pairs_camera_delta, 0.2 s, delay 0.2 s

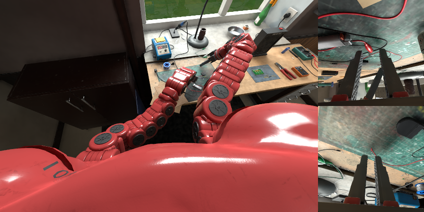R 329 -317 804, -34 4 94, -75 59 -30, 12. L 246 -196 751, 45 -15 88, -77 -57 29, 30. Camera 593, 0 -45 -89

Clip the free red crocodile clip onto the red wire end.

R: position x=+2 y=+2 z=+7 rotation rx=-2.2 ry=+2.7 rz=+0.3 | L: position x=+0 y=+0 z=+0
